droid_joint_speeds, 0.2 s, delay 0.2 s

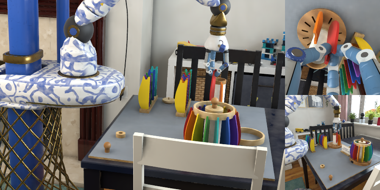R joints 4 37 19 86 -12 59 -148, 571 83 207, -1 1 -100, -97 24 1, 0, tips 0 -10 145, 5 5 144, -5 4 145. Torso joints 524. Base. Camera 632 -1666 640, -18 94 -29, 98 20 4

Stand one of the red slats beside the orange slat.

[0.00, 0.01, 0.00, -0.01, 0.00, 0.00, 0.00, 0.74, 0.000, 0.000, 0.000, 0.000, 0.000, 0.000, 0.000, 0.000, 0.000, 0.000, 0.000, 0.000, 0.00]
